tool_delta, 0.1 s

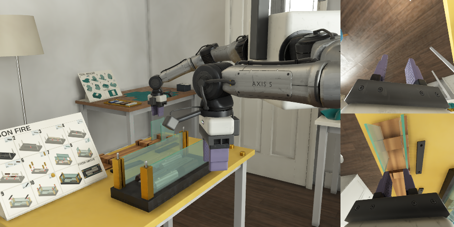R -79 400 1710, 1 100 0, 79 -1 -61, 30. L 91 260 653, 0 100 0, -11 0 99, 44. Base. Camera 1369, -1 23 97, 100 3 0

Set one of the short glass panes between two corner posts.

R535468503500500500500 L500500500 B500500500
